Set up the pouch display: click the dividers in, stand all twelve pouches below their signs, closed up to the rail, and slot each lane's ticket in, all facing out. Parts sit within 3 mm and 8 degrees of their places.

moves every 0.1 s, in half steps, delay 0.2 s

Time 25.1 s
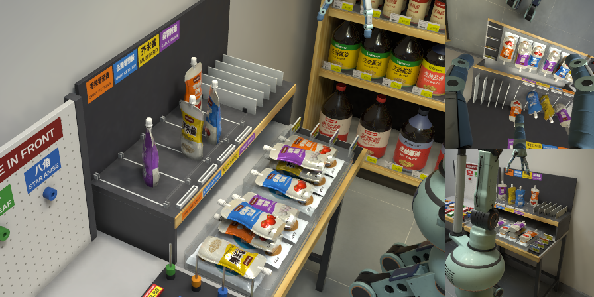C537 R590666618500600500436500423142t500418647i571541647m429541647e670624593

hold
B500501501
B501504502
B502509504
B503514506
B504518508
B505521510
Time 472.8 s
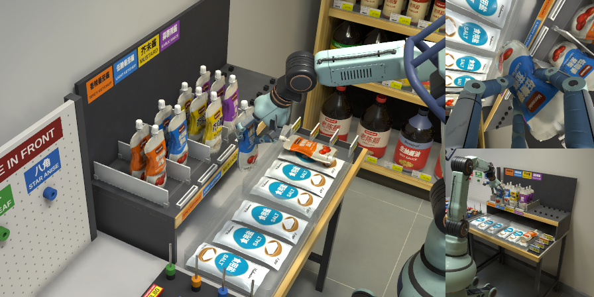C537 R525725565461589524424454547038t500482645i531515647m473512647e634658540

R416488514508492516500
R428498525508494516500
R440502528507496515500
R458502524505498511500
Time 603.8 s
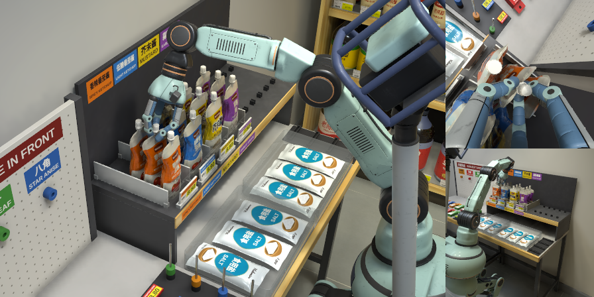C537 R465719553474587457406488533002t500490648i501507645m490504648e564679557

hold
hold
hold
hold
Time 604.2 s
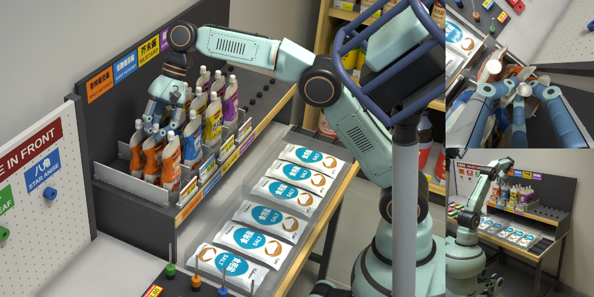C537 R465719553474587457406488533002t500491648i501507645m490504648e564679557

hold
hold
hold
hold
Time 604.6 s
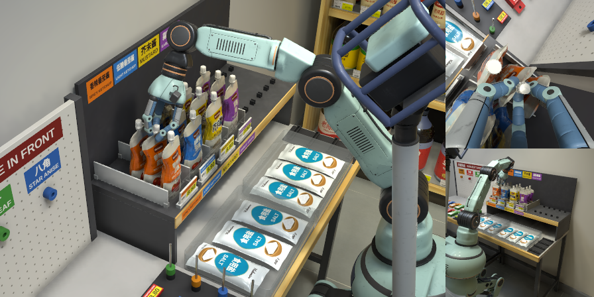C537 R465719553474587457406488533003t500490648i500507644m489503648e564679557

hold
hold
hold
hold
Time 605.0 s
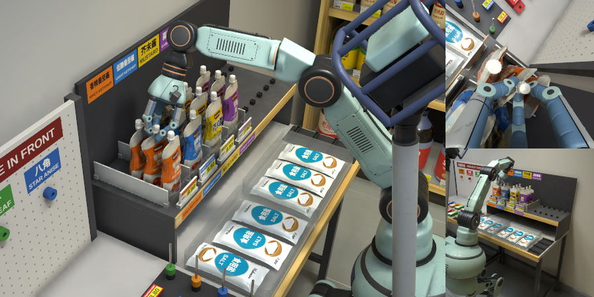C537 R465719553474587457406488533003t500490648i500507644m489503648e564679557

hold
hold
hold
hold
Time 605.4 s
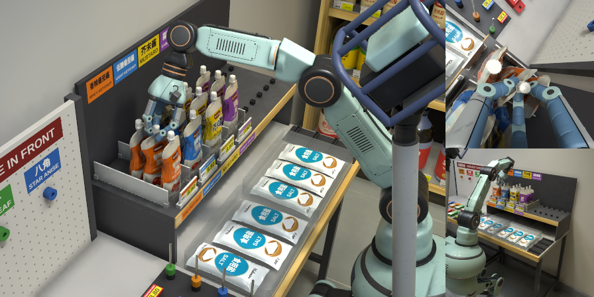C537 R465719553474587457406488533003t500490648i500507644m489503648e564679557

hold
hold
hold
hold
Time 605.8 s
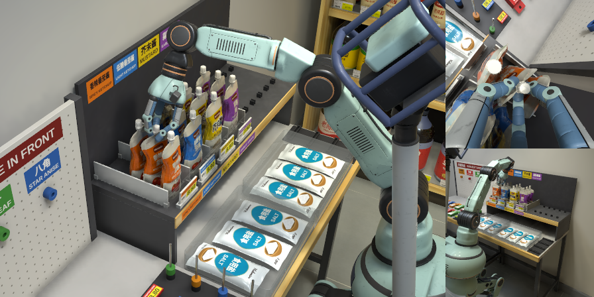C537 R465719553474587457406488533003t500490648i500507644m489503648e564679557

hold
hold
hold
hold
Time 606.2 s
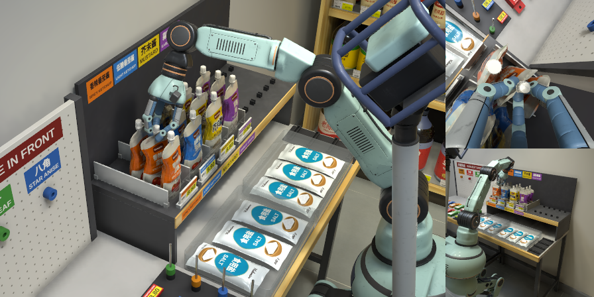C537 R465719553474587457406488533003t500490648i500507644m489503648e564679557

hold
hold
hold
hold
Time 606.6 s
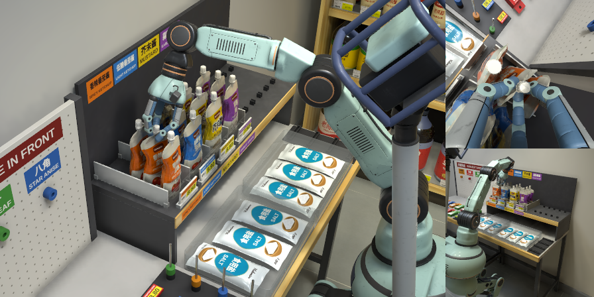C537 R465719553474587457406488533003t500490648i500507644m489503648e564679557

hold
hold
hold
hold
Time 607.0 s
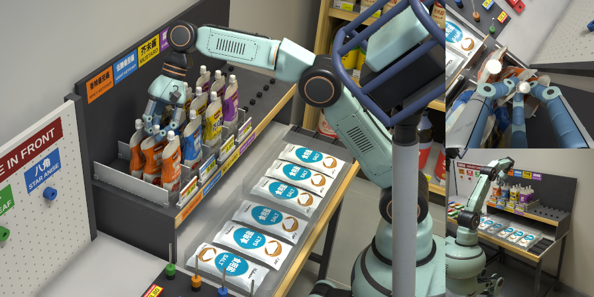C537 R465719553474587457406488533003t500490648i500507644m489503648e564679557

hold
hold
hold
hold
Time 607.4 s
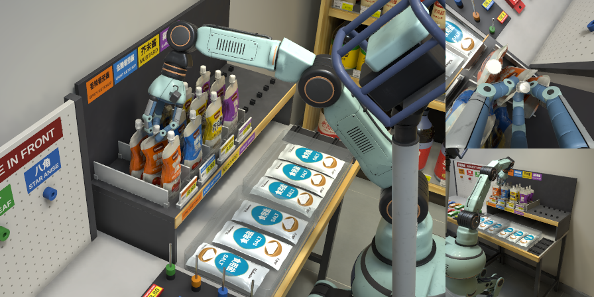C537 R465719553474587457406488533003t500490648i500507644m489503648e564679557

hold
hold
hold
R502498501500496500500
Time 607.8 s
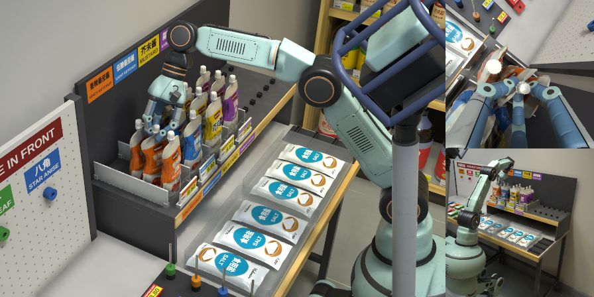C537 R465719553474587457406488533003t500490648i500507644m489503648e564679557

R500500503500492500500
R500500503500490500500
R500500503500488500500
R500500503499488502500
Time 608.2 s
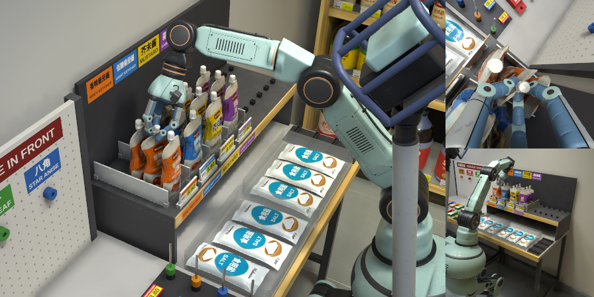C537 R466719554475587456406488531003t500490648i500507644m489503648e563680558

R500504503498490499500
R502504501500494500500
R500504500500496500500
R501504498
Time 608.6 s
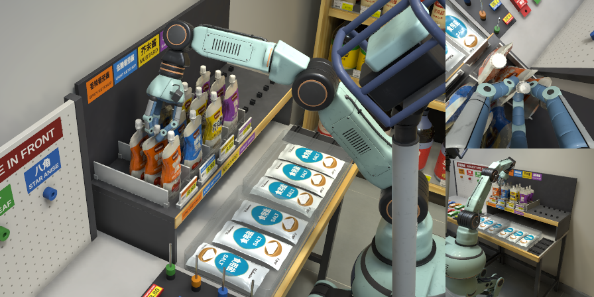C537 R466720554479586454403489523003t500490648i500507644m489503648e560683559

R500506500
hold
hold
hold
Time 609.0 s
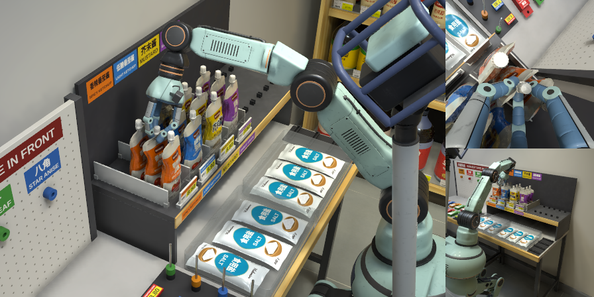C537 R466721554480586454403488521003t500490648i500507644m489503647e560683559

hold
hold
hold
hold
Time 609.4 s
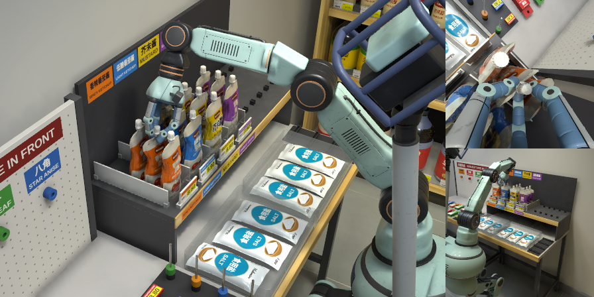C537 R466721554480586454403489521002t500490649i500506644m490503647e560683559

hold
hold
hold
Ri501493499
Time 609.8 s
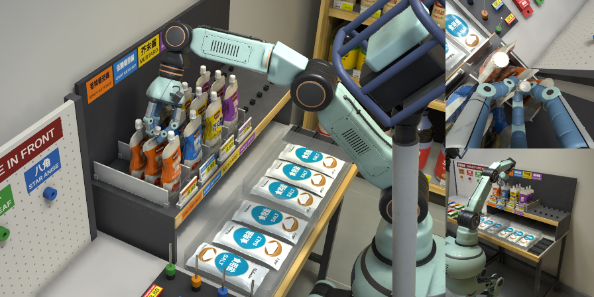C537 R466721554480586454403489521003t500490648i498506643m488503648e560683559

hold
hold
hold
hold
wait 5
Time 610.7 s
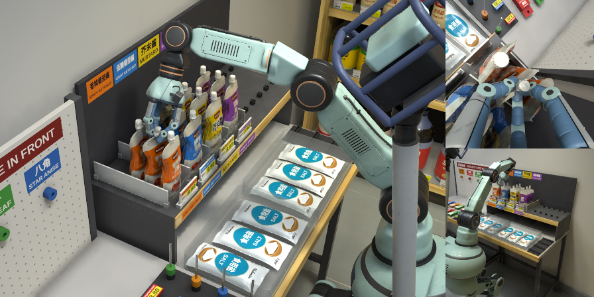C537 R466721554480586454403489521003t500490648i497506642m488502648e560683559

R500496500
R500492500
R498492499500496500500
R498492499500490500500
R497494498500488500500
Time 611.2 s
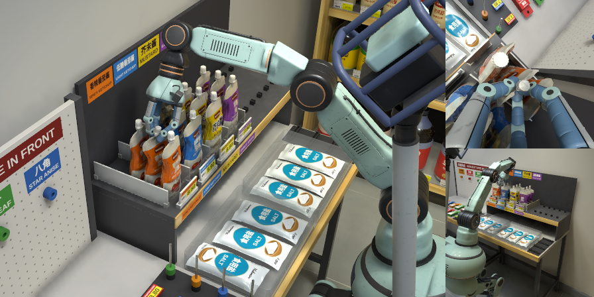C537 R466720554480586454403489521003t500490648i497506642m488502648e560683559

R497496498500488500500
R498500499500488500500
R500502500500492500500
R500502500499496502500
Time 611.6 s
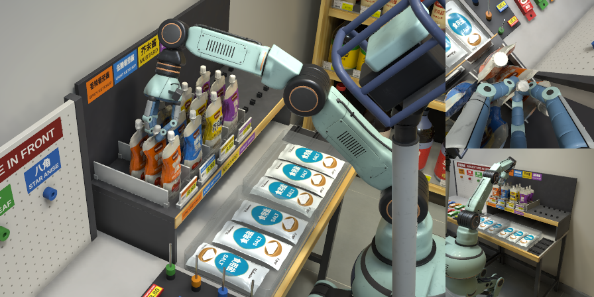C537 R465719554484587453402489513003t500490648i497506642m488502648e556688560

R500504500
R502506501
R500506500501502498500i501494500m513497494
R500504500500512497500t500506496i505497501m508499496
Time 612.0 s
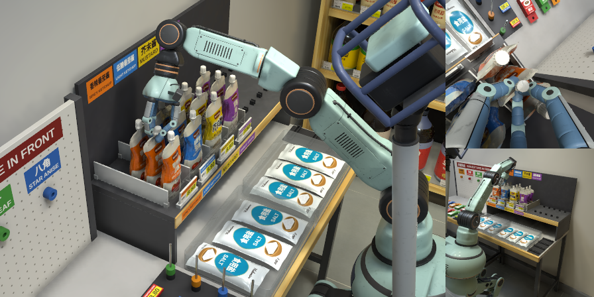C537 R465720553485586452401488509003t500490648i497506642m488502648e555689560

R502504501500524497500t500497498i513501503m500504498
R503502502498532496500t500491498i519504504m495507499
R503500502498534496500t500490499i517506504m494508500
R500500503500528497500t500492499i515504503m493506501
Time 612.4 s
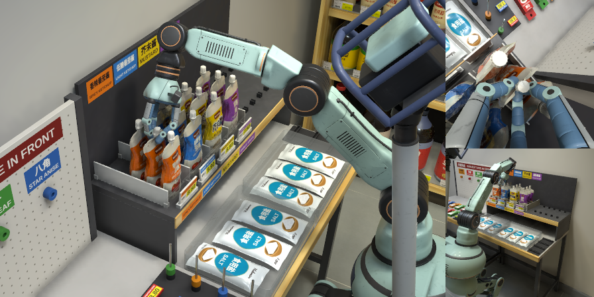C537 R465721554483586452402489515003t500490648i498506642m488502647e558686560

R499500502500520497500t500496499i507502501m497503500
R499500502500512500500t500499500i502500500m499500500
R499500502500504500500t500501501i498499500
hold
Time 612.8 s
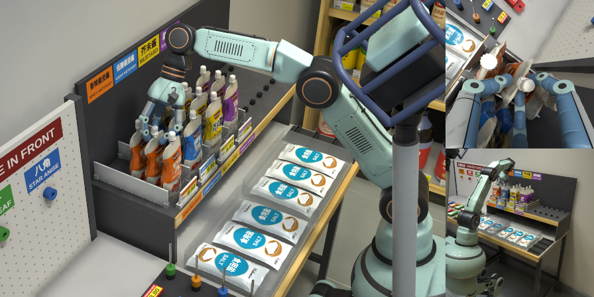C537 R465721554475586456408492538026t500479646i519511647m482510647e563680558

R497500500t500501500
hold
R500500500
hold
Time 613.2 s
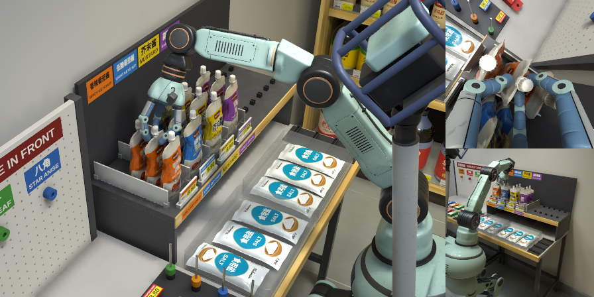C537 R465721554474586457408492539024t500480647i517510647m482510647e563680558

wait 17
R500498500t500495500i504503500m496503500
R501496498
R501492496
R501488496i502501500
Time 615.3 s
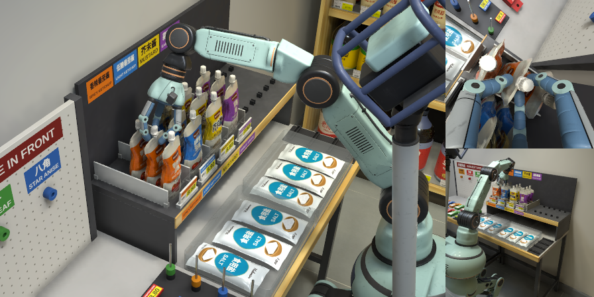C537 R465721554474586457408492539026t500479647i518510647m482510647e563680558

R504478498
R507466497
R507458497
R508456496
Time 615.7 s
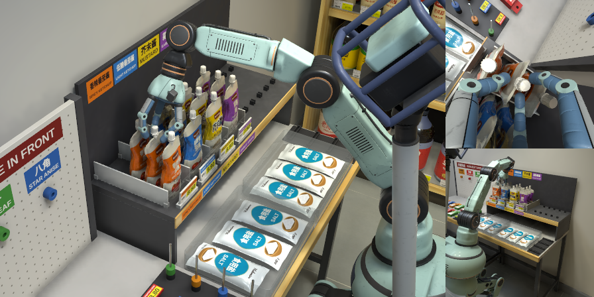C537 R465718554474586457408492539034t500475647i521512647m479513647e563679558

R508450496
R512444497502500501500t500494500i505503500m495503500
R535450496507502500500t500482500i515509500m485509500
R562462496516506499500i515509500m485508500
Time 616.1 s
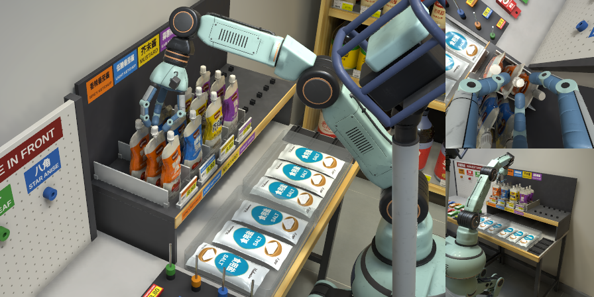C537 R467708553474587457408492539034t500475647i521512647m478513647e563680558

R593476493524508500500m489506500
R611492494529508501500
R620502495532510501500
R621510493533510499500
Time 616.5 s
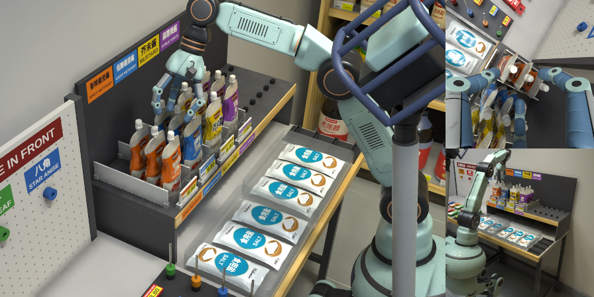C537 R479701553472590468410487542067t500458647i535521647m465520647e577668553

R620518491534510497500
R616524490533510499500
R607528491530510499500
R597528491527508497500
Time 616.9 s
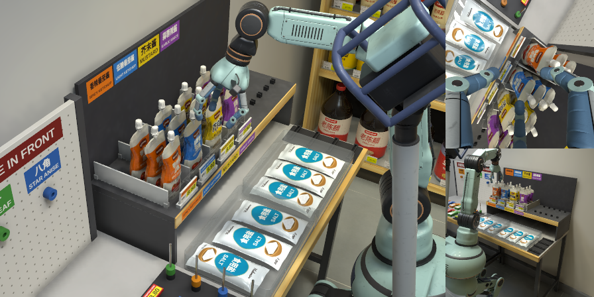C537 R505703552469595492414476544070t500457647i537522647m463521647e609656546

R572520493520506497500
R545514496514504498500
R522508496
hold
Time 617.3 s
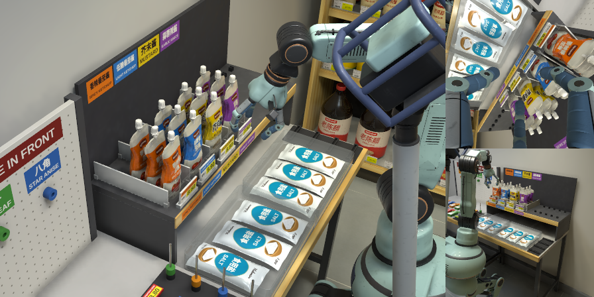C537 R526708552469594513417466544070t500457647i537522647m463521647e631656548

R500500500
hold
hold
hold
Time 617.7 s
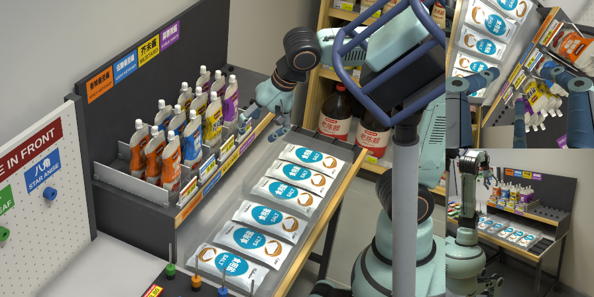C537 R528709551470594516417466543070t500457647i537522647m463521647e633656549

hold
hold
hold
hold
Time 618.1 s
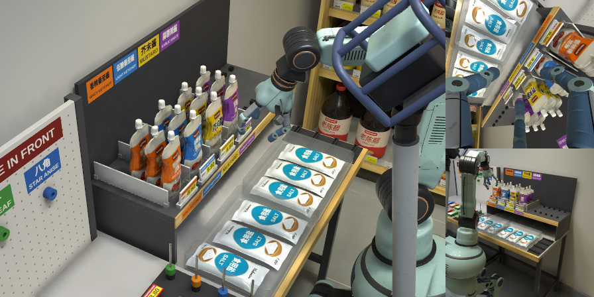C537 R528709551470594516417466543070t500457647i537522647m463521647e633656549

hold
hold
hold
hold
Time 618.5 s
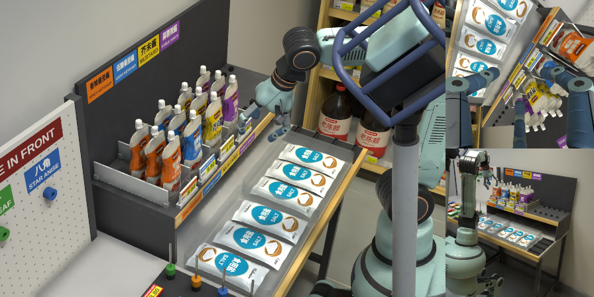C537 R528709551470594516417466543070t500457647i537522647m463521647e633656549

done
